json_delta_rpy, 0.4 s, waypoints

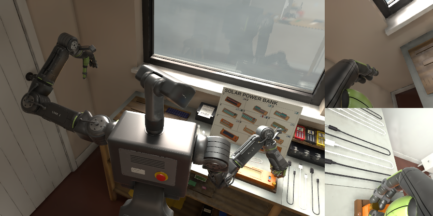R 282 -544 47, -1 -3 -100, -64 -77 3, 6, tips 15 36 124, 24 59 125, 6 56 124, -10 43 56, -22 42 51. L 401 446 394, 0 0 -100, -100 0 0, 96, tips 15 12 123, 21 -106 124, 4 -106 125, -13 -107 122, -28 -104 102. Base. Camera -556 -154 1006, 77 17 -62, 24 -97 3

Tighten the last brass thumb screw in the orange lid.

{"right": {"position": {"x": 0.5, "y": -0.2, "z": 1.5}, "rotation": {"roll": -0.1, "pitch": 0.1, "yaw": -3.8}, "grip": 0.00, "thumb": {"thumb_x": 5.3, "thumb_y": 23.1, "thumb_z": -10.0}, "index": {"index_x": -3.2, "index_y": -15.4, "index_z": -6.2}, "middle": {"middle_x": -0.3, "middle_y": -5.1, "middle_z": -2.7}, "ring": {"ring_x": -0.4, "ring_y": -0.4, "ring_z": -0.1}, "little": {"little_x": 0.4, "little_y": 0.0, "little_z": -0.1}}, "left": {"position": {"x": 0.7, "y": -0.1, "z": 0.0}}, "base": {"forward": 0.2, "left": -0.1, "turn_left": 0.0}}
